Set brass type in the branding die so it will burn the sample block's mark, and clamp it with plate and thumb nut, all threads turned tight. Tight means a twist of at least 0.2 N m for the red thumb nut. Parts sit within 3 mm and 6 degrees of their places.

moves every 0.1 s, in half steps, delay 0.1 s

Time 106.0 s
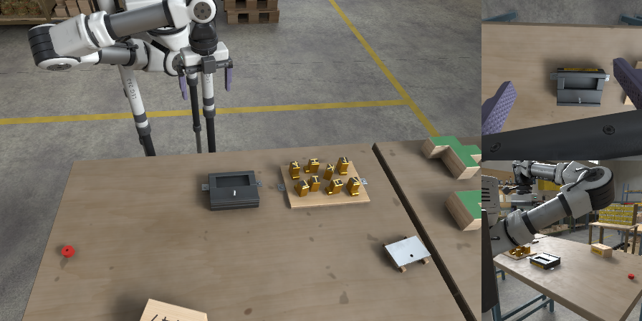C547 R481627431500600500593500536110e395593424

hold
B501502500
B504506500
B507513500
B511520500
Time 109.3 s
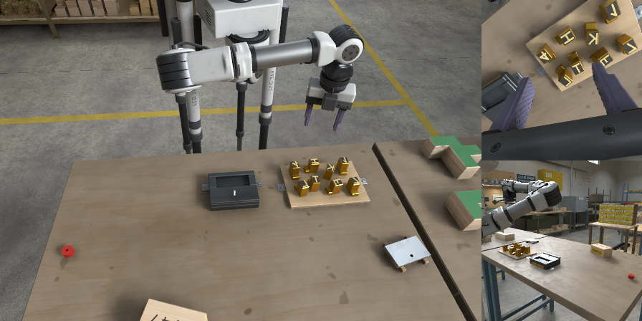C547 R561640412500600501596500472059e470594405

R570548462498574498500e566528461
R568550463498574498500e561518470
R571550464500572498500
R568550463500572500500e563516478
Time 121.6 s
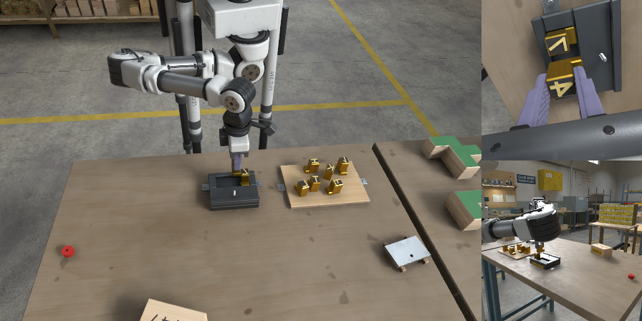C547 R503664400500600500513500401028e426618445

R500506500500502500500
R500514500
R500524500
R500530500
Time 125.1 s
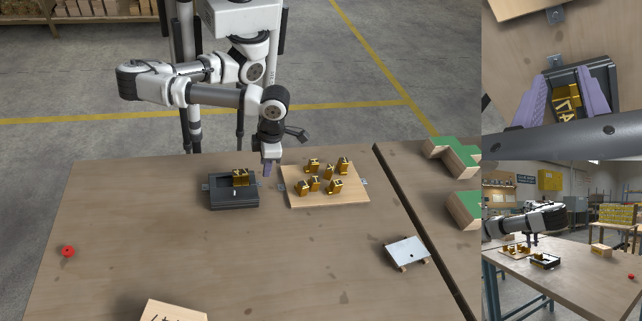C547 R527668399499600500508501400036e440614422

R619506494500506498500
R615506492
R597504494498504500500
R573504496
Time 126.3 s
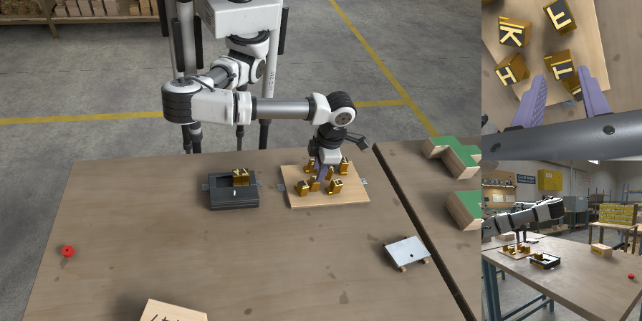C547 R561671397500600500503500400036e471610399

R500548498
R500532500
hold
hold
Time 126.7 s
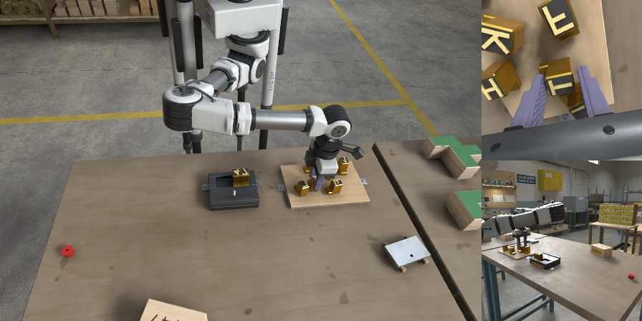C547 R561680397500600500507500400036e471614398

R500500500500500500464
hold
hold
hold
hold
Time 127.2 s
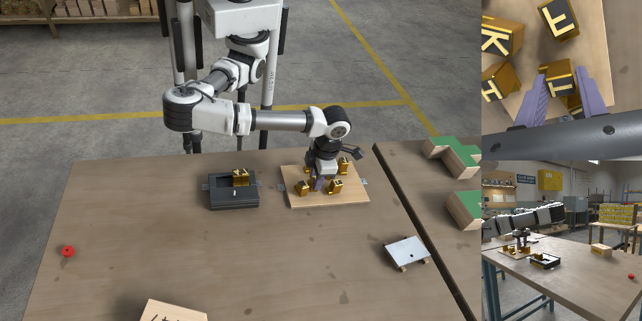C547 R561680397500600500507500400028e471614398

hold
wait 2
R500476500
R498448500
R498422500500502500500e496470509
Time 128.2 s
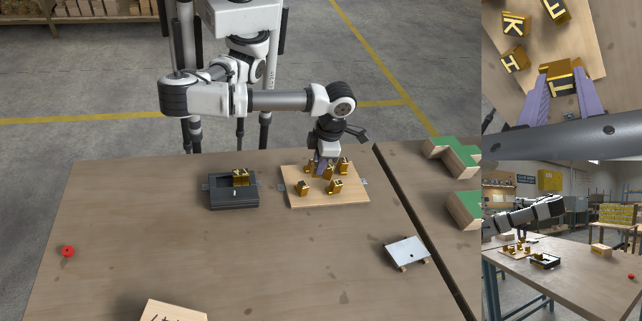C547 R558663397500600500494500400028e469607400

R445496502500574500500
R442500503500580500500
R440500503500584500500
R440502503500584500500e448492547
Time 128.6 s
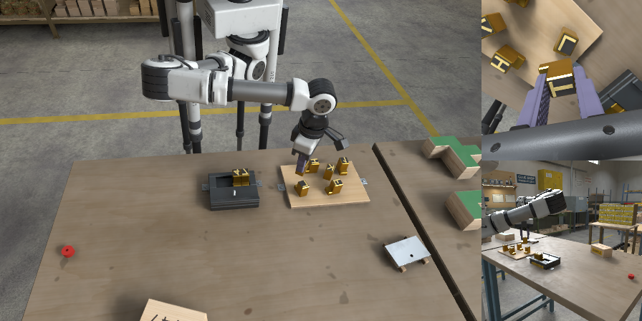C547 R547662397500600500444500417028e459602408

R438502504500584500500e447516541
R438502504500584500500e449512544
R439500501500586500500
R440500503500586500500
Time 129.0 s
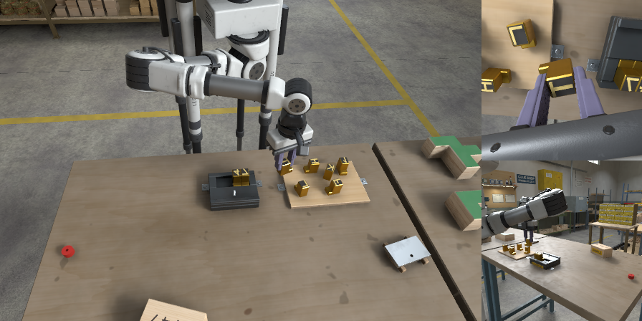C547 R534663398500600500407500464028e448602418

R440500503500584500500e455510551
R440502503500584500500e456518549
R439502501502584500500e462502556
R438500504502584500500e468480567
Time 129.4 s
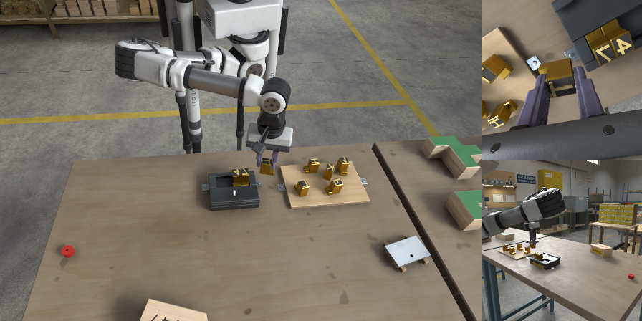C547 R522663398500600500403500524028e438603429

R438500506500584500500e470486567
R440502503500586502500e467514553
R439502501500586502500e471516550
R441500501500584500500
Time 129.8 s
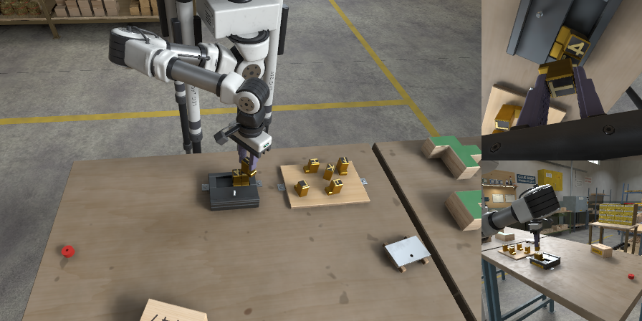C547 R509664399500600500435500576028e432601442

R444500505500578500500
R454500505500564500500
R466500502500548500500
R482498499500526500500
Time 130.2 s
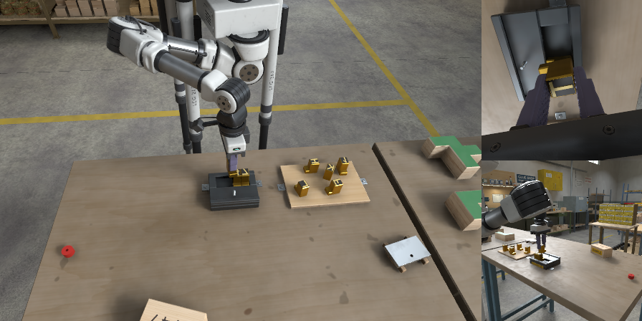C547 R499664400500600500480500598028e428600454

R494498499
hold
hold
R500504502500500500500
R498512502500502500500
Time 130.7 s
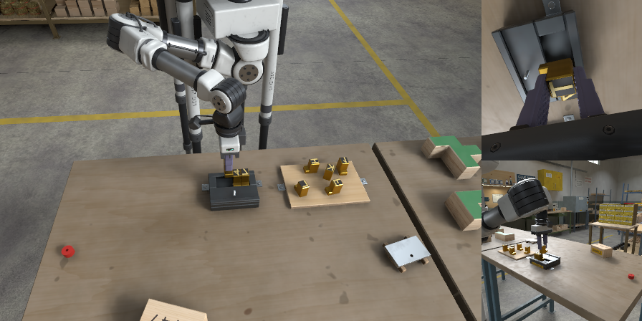C547 R497664400500600500488500599028e427599456

R500522500
R500528500
R500534500
R500536502
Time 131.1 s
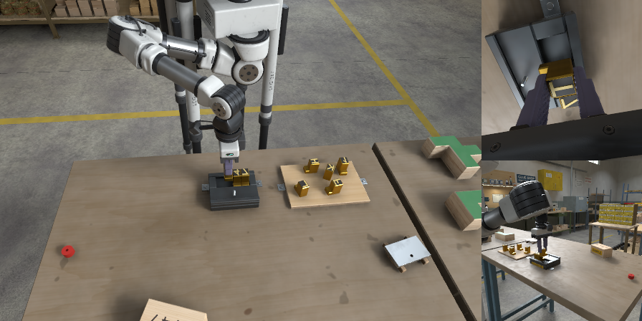C547 R497670400500600500489500599028e427600456

R502532502
R504524501
R504516499
R502514500
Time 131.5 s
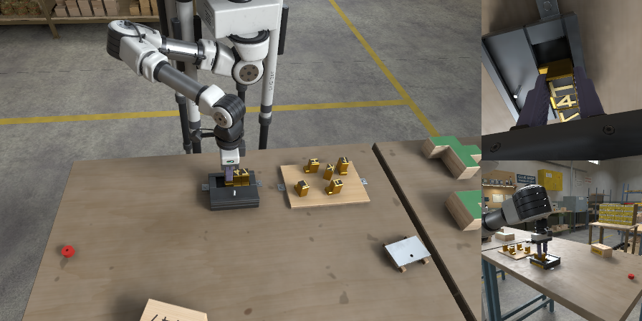C547 R497675400500600500489500599028e427603454

R502510500
R500508500
hold
hold
R500498500
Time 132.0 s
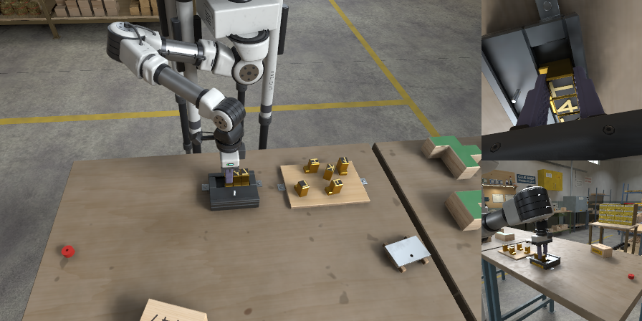C547 R497678400500600500489500599028e427604453

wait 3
R500500500500500500510
R500500500500500500508
hold
hold
R500498500
R500482500
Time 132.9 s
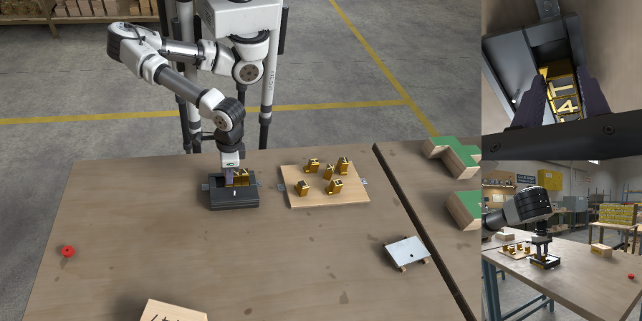C547 R497678400500600500489500599036e427604453

R502460502
R515450505500490500500
R534452508500476500500
R555470512500462500500
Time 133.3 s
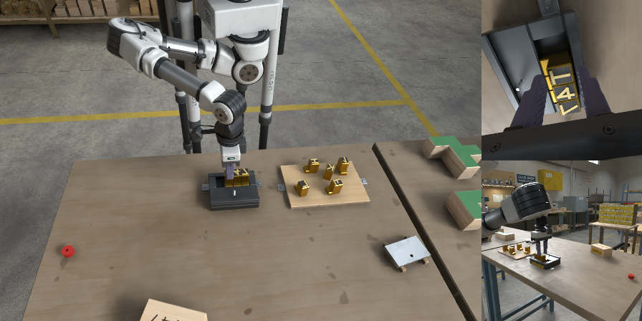C547 R499671400500600500486500599036e427601454

R570490515500452500500
R583502517500442500500
R589504520500436500500
R593504519500436500500e545512406
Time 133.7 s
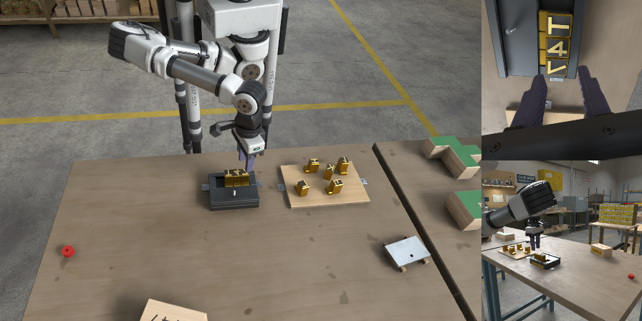C547 R510668403500600500460500592036e432599443

R594504521500436500500
R594504521500436500500
R594504521500434500500
R594504521500434498500
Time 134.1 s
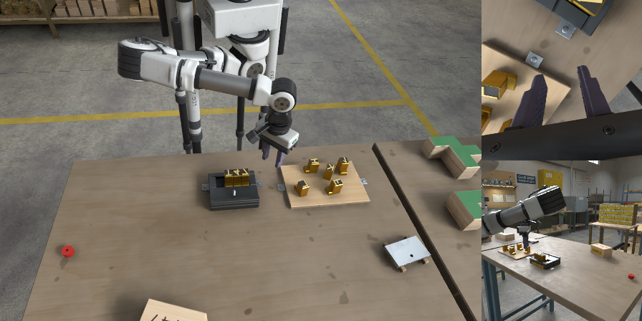C547 R531668407499600500420500559036e443600424

R594504521502436498500
R591504519502438500500
R589504520500438500500
R576504516500446498500e580514448
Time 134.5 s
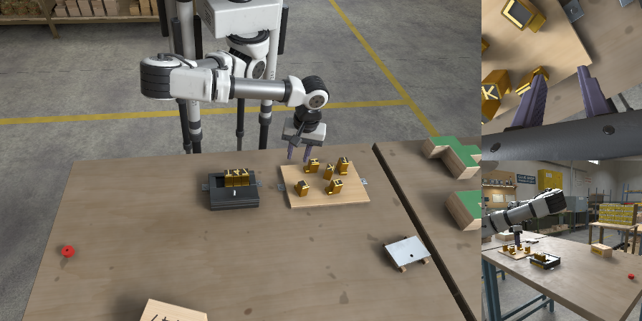C547 R550669412500600501401499517036e461601407

R558502514500460498500e562514464
R532502506500478500500e535510479
hold
R502500500
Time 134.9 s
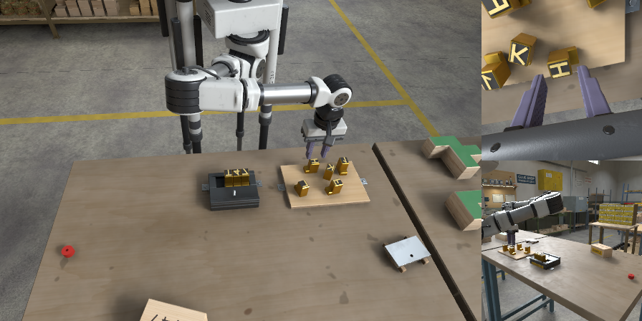C547 R562670414500600500401500488036e474604399

hold
R500500500
R498516500
R498534500
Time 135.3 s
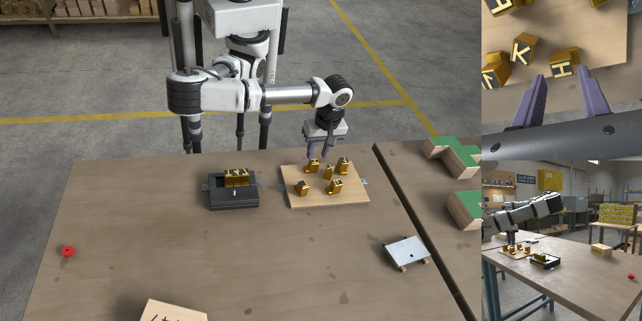C547 R563670414500600500401500486036e475604399

R500546500
R500548500
R500532500
R500514500
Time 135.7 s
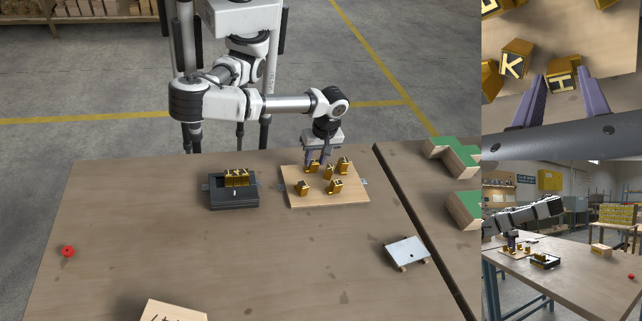C547 R563679415500600500401500486036e475607397

R500502500
R500500500500500500464
hold
hold
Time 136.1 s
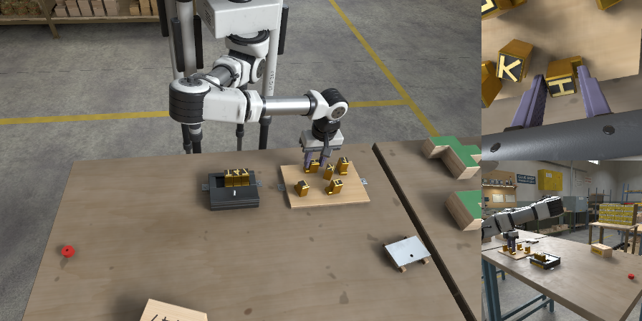C547 R563680415500600500401500486036e475608397

hold
hold
hold
R500474500
R498448500
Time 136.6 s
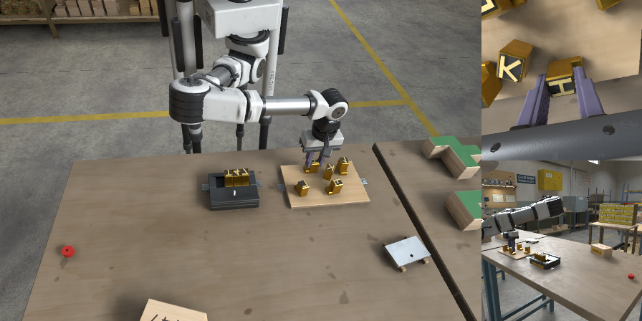C547 R563680415500600500401500486028e475608397

R496422501500498498500
R490414500500494500500
R470434493500482500500
R449464487500468500500
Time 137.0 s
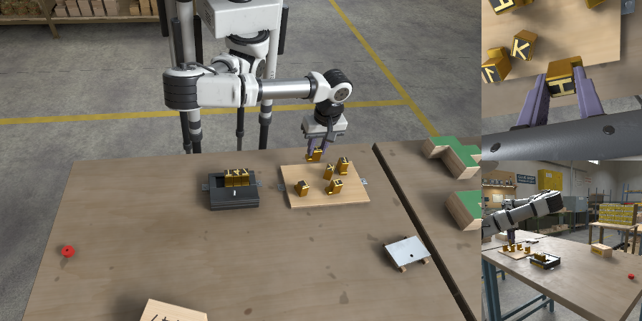C547 R562666414500600500401500485028e473602400

R428488483500456500500e422540531
R413498482500448500500
R407502481500442502500
R403504480500440502500
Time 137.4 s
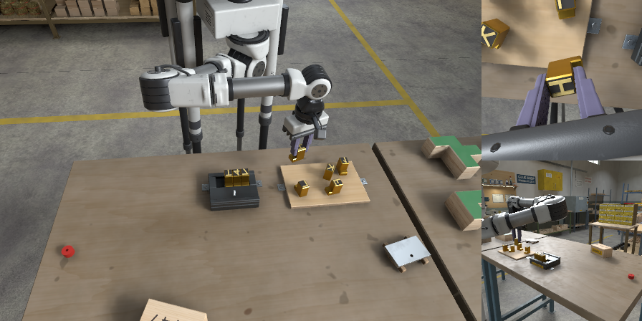C547 R546662411501600500412501452028e458608407

R403504480500440502500
R403504480500438500500e420528582
R403502480500438500500e426512591
R403502480500438502500e433498596
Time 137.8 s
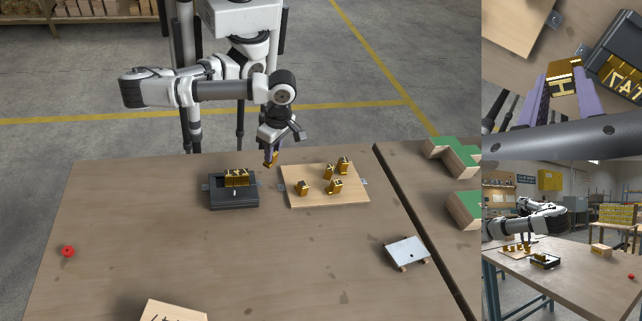C547 R526663406501600500441501420028e440618421

R403502480500440502500e444506592
R403502480498440500500e452496599
R404502479500440500500e458504591
R409502481500442502500e469492583
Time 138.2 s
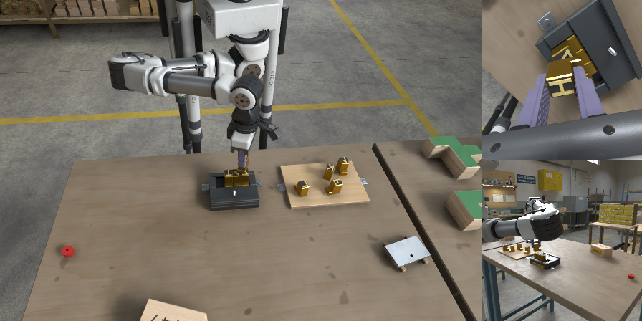C547 R506664402501600500479500402028e427619441

R424502484500452502500e478498565
R445500490500464500500e486502545
R473498495500480500500e494508520
R491498498
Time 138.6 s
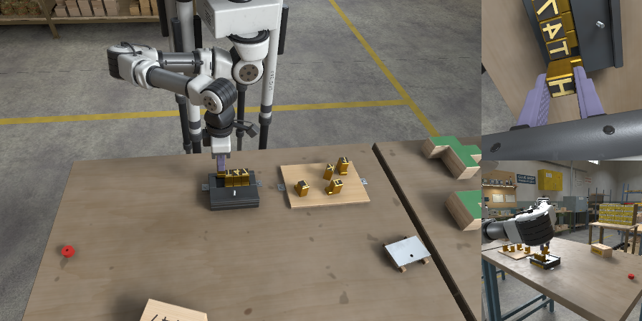C547 R492664399501600500510500401028e423619455

hold
hold
R502504500
R502512500
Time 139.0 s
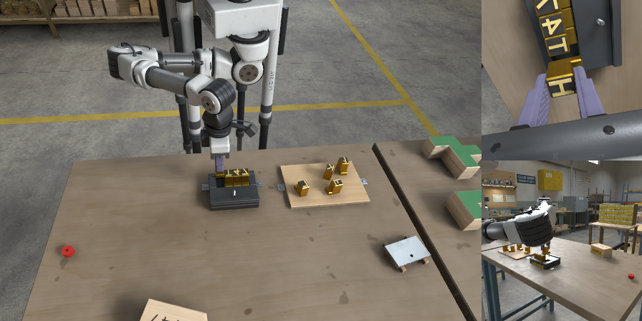C547 R491664399500600500511500401028e422619455

R502522500
R500528500
R500534500
R500536500
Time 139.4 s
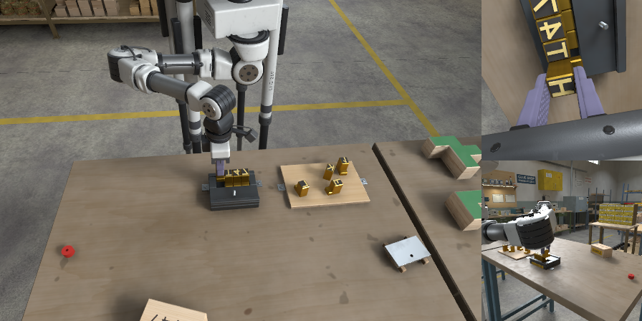C547 R491670399500600500511500401028e422622455

R500530500
R500524500
R500518500
R500514500
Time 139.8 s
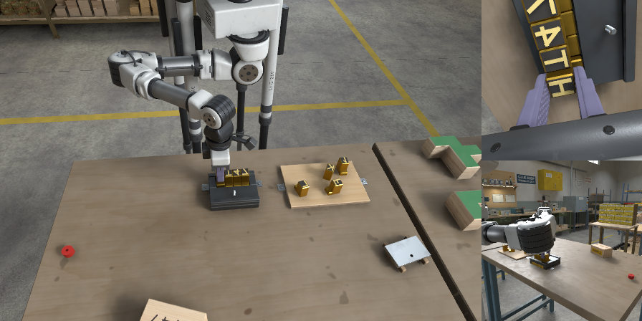C547 R491675399500600500511500401028e422625455

R500510500
R500508500
hold
hold
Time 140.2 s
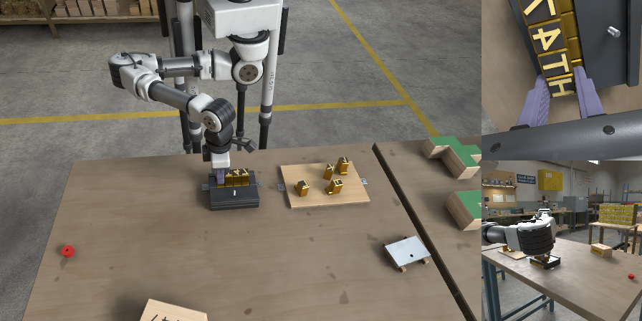C547 R491678399500600500511500401028e422626456

R500498500
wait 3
R500500500500500500510
R500500500500500500508
hold
hold
R500498500
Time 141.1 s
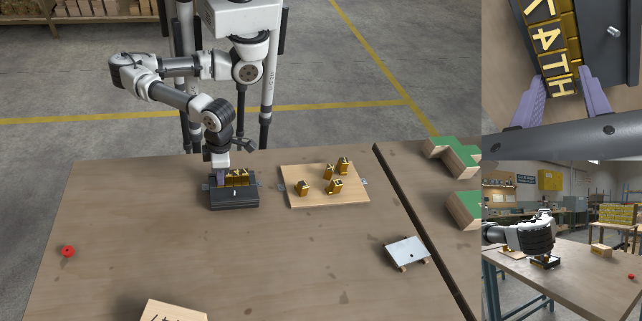C547 R491678399500600500511500401037e422626456

R500480500
R502456500500500500540
R521448492500506500540
R545452481500514500540
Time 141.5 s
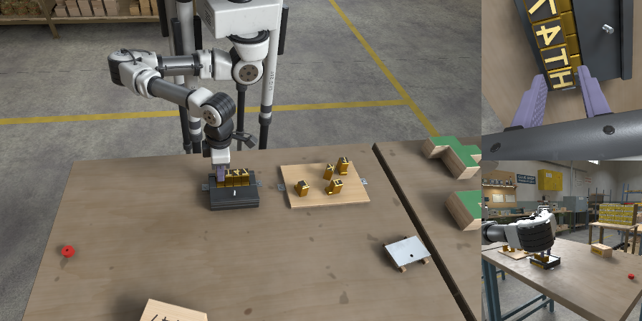C547 R492672399500600500511500401036e422624455

R571470468500522500540
R592488460500528500540
R606500456500532500540
R613502450500534500535
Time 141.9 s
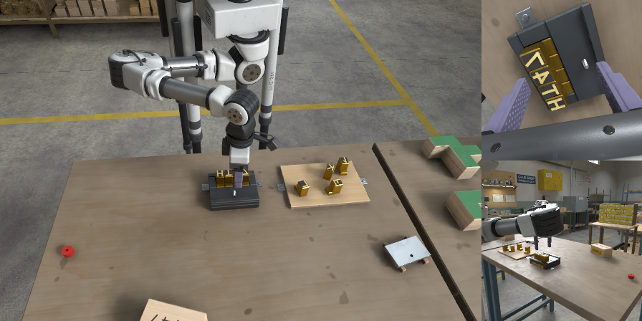C547 R508667392500600501494501400083e428616440

R615502450500536500500
R617500449498538498500
R617500451498538498500
R617500449498536498500
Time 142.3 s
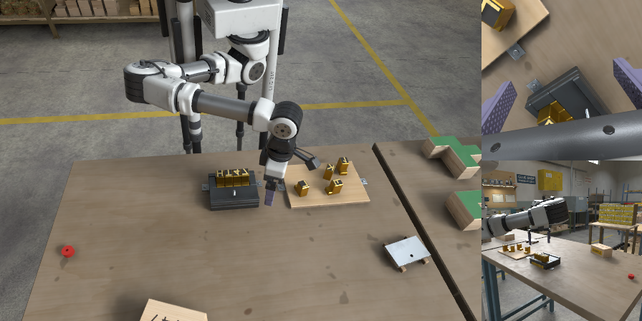C547 R528667383500600501472501404110e445610417

R617502449500536500500
R615502450500536498500
R615502450498538498500
R615500450498538498500
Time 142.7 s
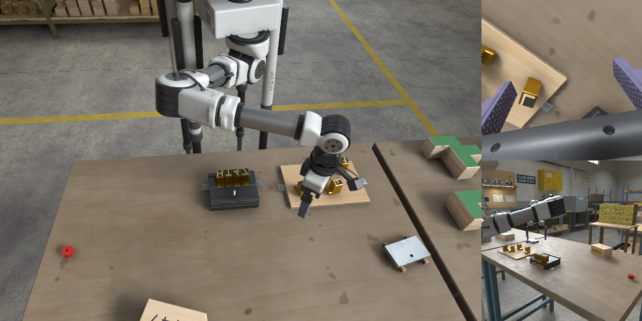C547 R555667372500600501445501417110e467607401

R617500449498536500500
R615502450500536500500
R614502448500536500500
R612502448500536498500
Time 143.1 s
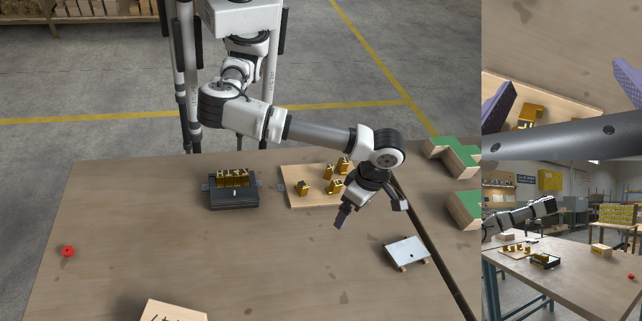C547 R579668362500600501425500434110e492607392

R615502450498538498500
R615502450498538498500
R605508454498534500500
R588514459500528500500
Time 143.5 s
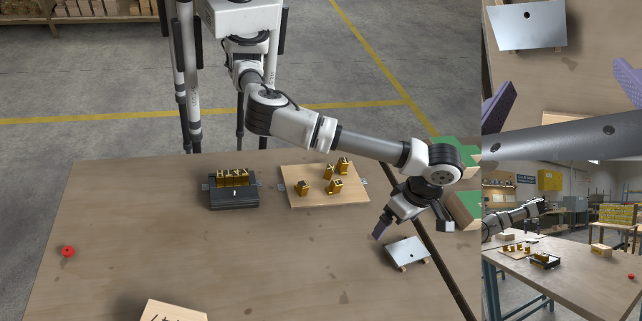C547 R600667353500600501411500453110e519610390

R560530470500520500500
R531548482498512500500
R510542490
hold
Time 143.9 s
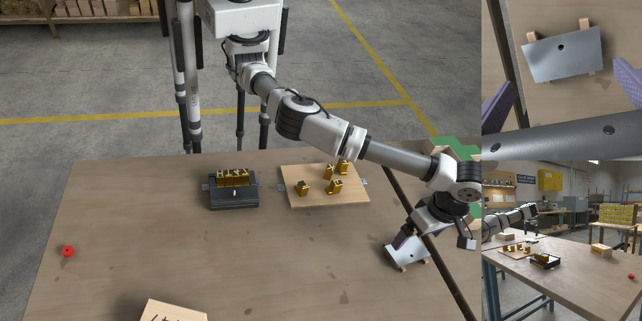C547 R614673347499600501405500468110e538616393

R498502498
hold
hold
hold
R497520494
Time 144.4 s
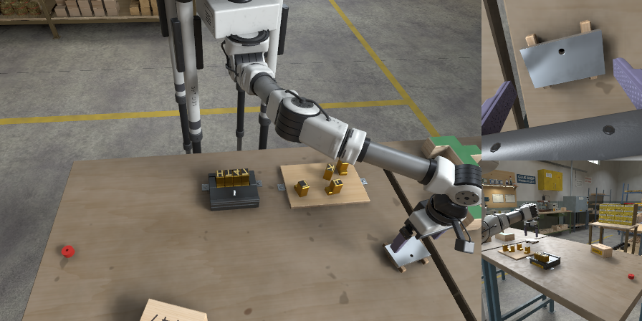C547 R615675346500600500405500468110e538617393

R494540489
R494552491
R497546496
R500528500
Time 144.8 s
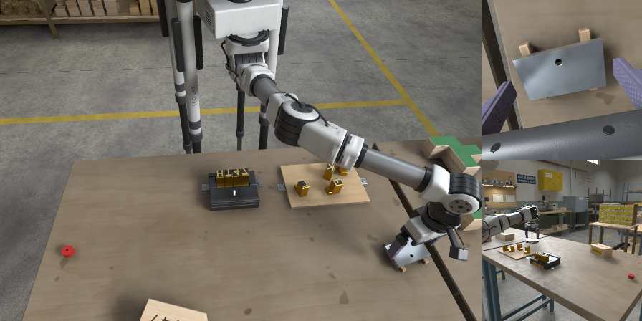C547 R614682345500600500405500468110e537620392

R500512500
hold
R500500500500500500460
R500498500500500500460
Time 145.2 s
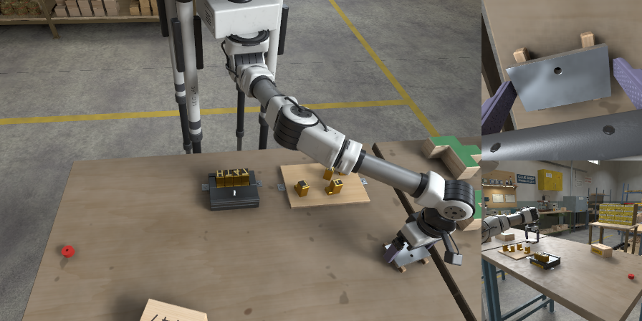C547 R614686345500600500405500468110e537622392

R500498500500500500460
hold
R500500500500500500460
R500500500500500500490
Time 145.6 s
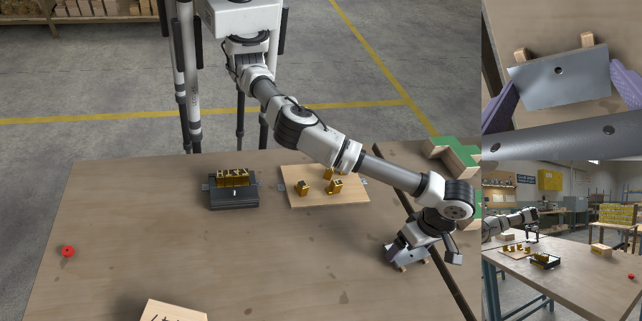C547 R614686345500600500405500468100e537622392

R500500500500500500490
R500500500500500500490
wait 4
R500472500
R498444500
R489418504
R474412511
R447438520500502500500
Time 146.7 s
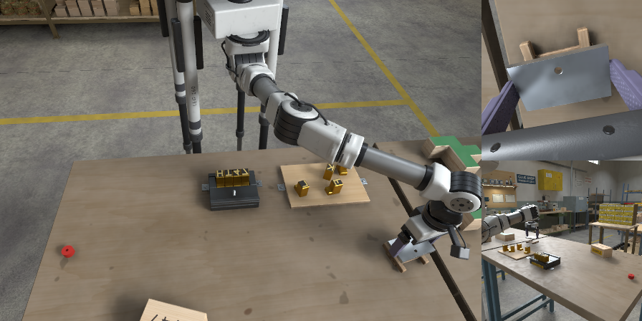C547 R613679345500600500405500468100e536617393

R420470531500504500500
R394494541500506500500
R379498547500508500500
R371500551502508500500e355486507
